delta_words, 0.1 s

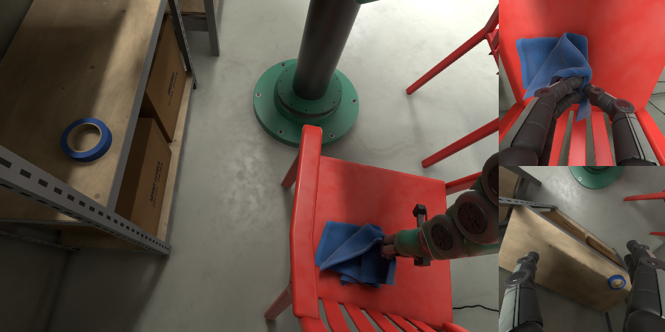R -207 315 736, 0 100 0, 58 0 -81, 126, tips 0 -75 146, 12 74 147, -12 74 147. L 349 699 86, -3 100 1, 97 3 -23, 0, tips 0 9 146, 12 -5 148, -12 -4 147. Camera 1226, 1 91 40, 100 -1 0

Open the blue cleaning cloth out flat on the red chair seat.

R right 0 tipaway 0 L right 51 down 12 near 14 tipright 1t500474485i500521489m500518490
